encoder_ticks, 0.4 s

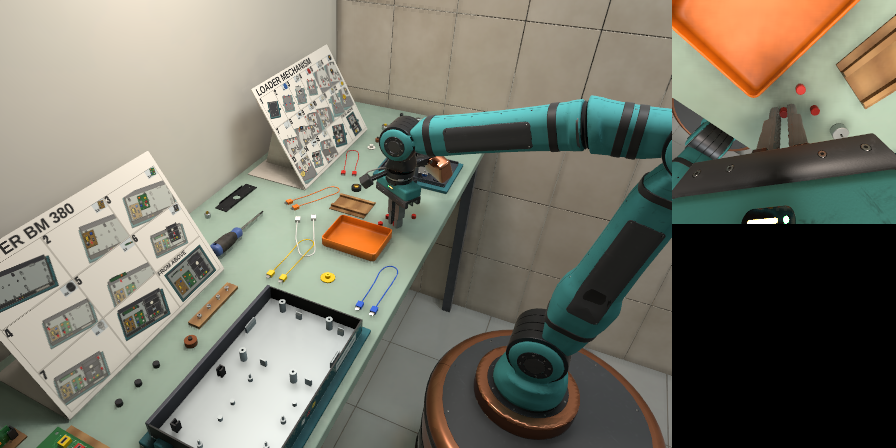R joints -24 -17 125 0 72 118, 428 163 871, 0 0 -100, 100 -6 0, 11. Base. Camera -303 898 1613, 64 -49 -59, -60 -80 0
1776,1850,3474,2048,2869,3385,11,0,0,2048

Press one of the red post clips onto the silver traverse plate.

1829,1840,3395,2048,2957,3331,0,0,0,2048
